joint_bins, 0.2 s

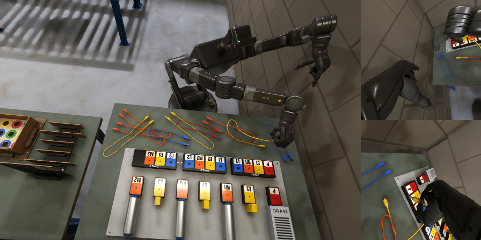R joints 135 -5 -96 31 75 -90 33, 731 -65 975, -7 -30 -95, 99 -11 -4, 1, tips 18 35 106, 19 57 108, 6 45 63, -10 43 56, -22 42 51. L joints 157 32 -83 73 95 -104 43, 545 182 1152, 0 0 -100, -100 0 0, 72, tips 15 12 123, 15 -106 124, 6 -44 74, -10 -40 66, -21 -39 60. Torso joints 87. Base. Camera 773 -671 1742, -39 27 -88, 45 89 8

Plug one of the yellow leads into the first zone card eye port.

127 124 125 117 123 137 91 0 127 127 129 128 129 129 128 128 128 128 128 128 128 128 128 128 128 128 128 128 128 128 190 128 128 128 128 128 128 128 128 128 128 128 128 128 128 128 128 128 128 128
